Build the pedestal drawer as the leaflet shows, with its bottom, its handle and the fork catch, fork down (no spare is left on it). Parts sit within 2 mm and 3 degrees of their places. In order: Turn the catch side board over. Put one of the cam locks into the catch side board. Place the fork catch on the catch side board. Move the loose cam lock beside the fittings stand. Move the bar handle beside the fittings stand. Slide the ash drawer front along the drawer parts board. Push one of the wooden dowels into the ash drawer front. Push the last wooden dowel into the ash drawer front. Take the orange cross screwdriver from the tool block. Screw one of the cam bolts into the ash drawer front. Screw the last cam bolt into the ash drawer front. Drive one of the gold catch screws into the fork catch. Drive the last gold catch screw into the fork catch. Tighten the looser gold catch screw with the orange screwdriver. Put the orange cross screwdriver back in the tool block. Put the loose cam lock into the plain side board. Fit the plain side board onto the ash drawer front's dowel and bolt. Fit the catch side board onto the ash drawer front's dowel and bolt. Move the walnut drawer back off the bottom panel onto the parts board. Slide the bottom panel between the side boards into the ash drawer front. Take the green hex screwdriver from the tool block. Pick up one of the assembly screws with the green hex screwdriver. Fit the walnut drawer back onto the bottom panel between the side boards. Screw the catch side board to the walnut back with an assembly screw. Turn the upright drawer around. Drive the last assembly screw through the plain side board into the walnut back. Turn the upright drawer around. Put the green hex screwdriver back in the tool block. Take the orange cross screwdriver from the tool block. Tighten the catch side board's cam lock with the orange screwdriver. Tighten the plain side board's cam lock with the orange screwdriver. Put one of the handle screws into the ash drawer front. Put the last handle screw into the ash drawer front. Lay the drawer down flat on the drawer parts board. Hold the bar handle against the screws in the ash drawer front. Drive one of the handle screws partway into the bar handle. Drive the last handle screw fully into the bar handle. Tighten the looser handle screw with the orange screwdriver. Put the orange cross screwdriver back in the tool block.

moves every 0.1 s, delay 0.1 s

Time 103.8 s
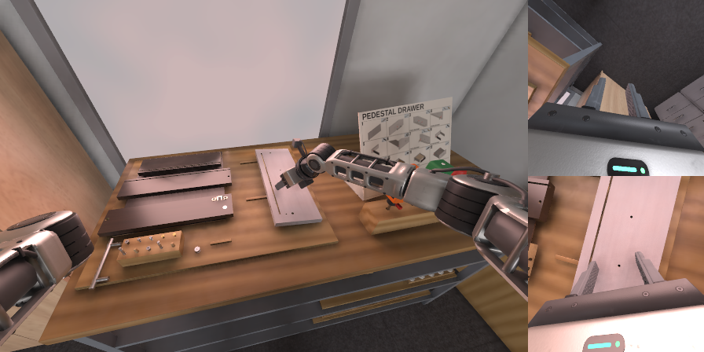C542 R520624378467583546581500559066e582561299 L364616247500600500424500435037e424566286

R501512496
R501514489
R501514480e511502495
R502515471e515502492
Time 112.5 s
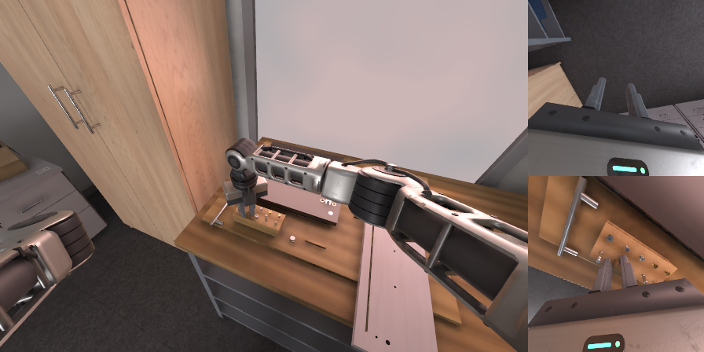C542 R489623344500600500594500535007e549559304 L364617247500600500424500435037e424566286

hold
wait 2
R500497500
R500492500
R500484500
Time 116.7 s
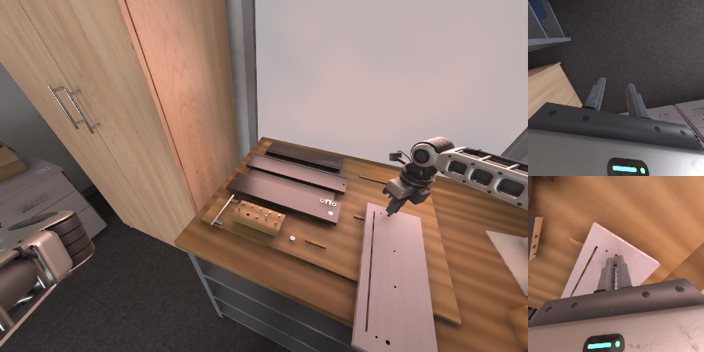C542 R597620345502600504594497535006e617550275 L364617247500600500424500435037e424566286

R500502500
hold
R500501500
hold
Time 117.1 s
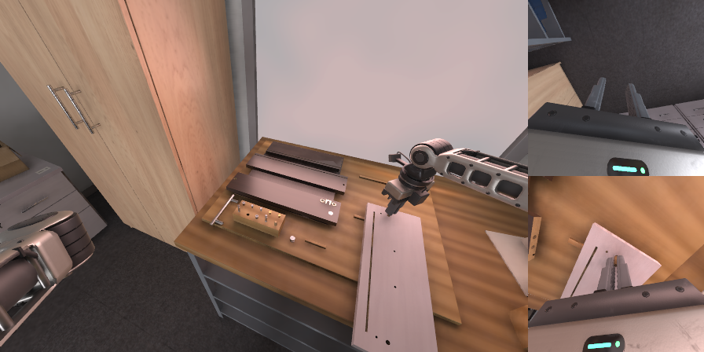C542 R597621345502600504594497535006e617550275 L364617247500600500424500435037e424566286

R500502500
R500502500
R500502500
R500502500
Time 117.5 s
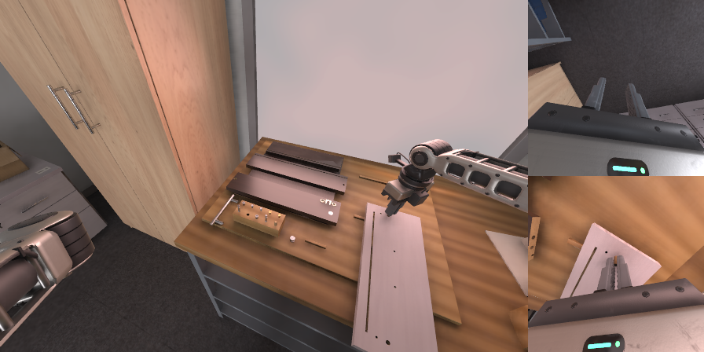C542 R597622345502600504594497535006e617550276 L364617247500600500424500435037e424566286

R500501501500500499500
hold
hold
hold
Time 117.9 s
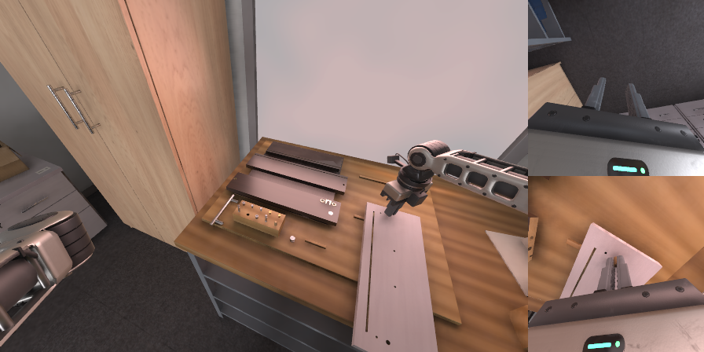C542 R597622345503600504594496535006e616551276 L364617247500600500424500435037e424566286

hold
hold
hold
R500501499
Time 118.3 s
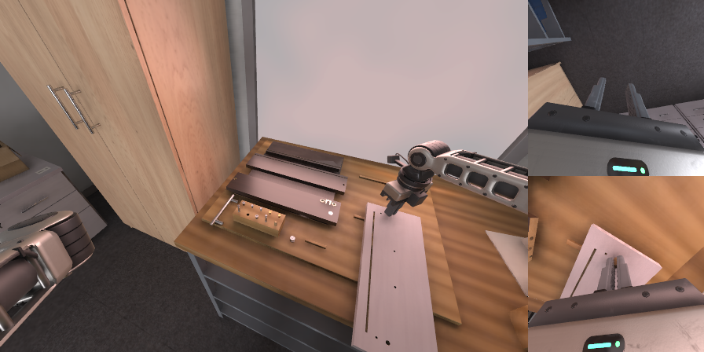C542 R597622345503600504594496535006e616551276 L364617247500600500424500435037e424566286

R500502500
hold
R500502500
R500501499500500500510
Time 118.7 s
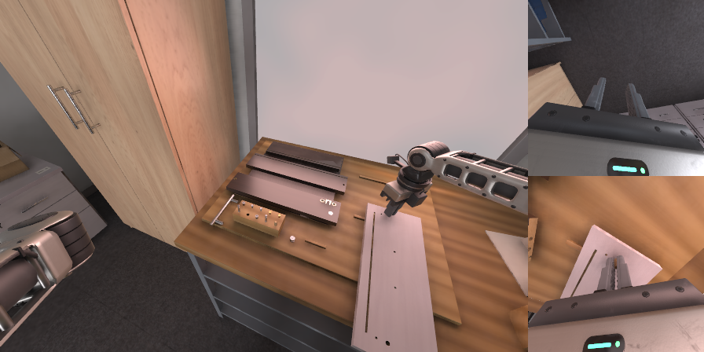C542 R597623345502600504594496535006e616551276 L364617247500600500424500435037e424566286

hold
hold
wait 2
R500497500
R501494500
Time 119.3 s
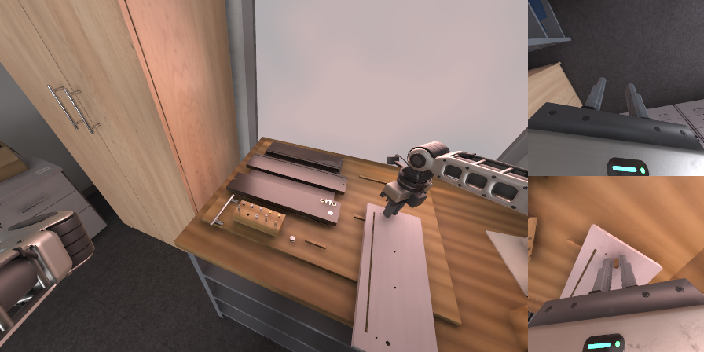C542 R597623345502600504594496535016e616551276 L364617247500600500424500435037e424566286

R501490500
R500488499
R500490499
R500493500
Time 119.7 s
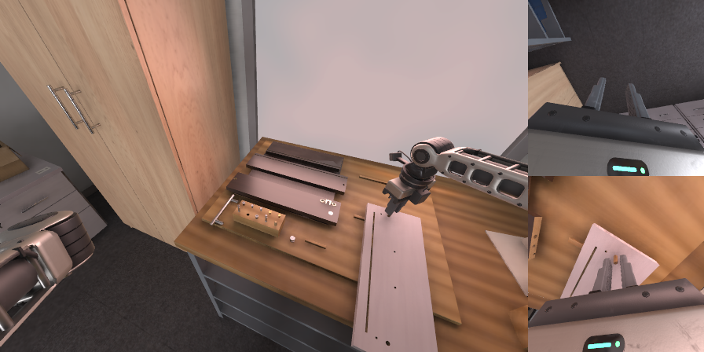C542 R597619345502600504594496535016e617549275 L364617247500600500424500435037e424566286

R500496500
hold
hold
R500500500500500500484
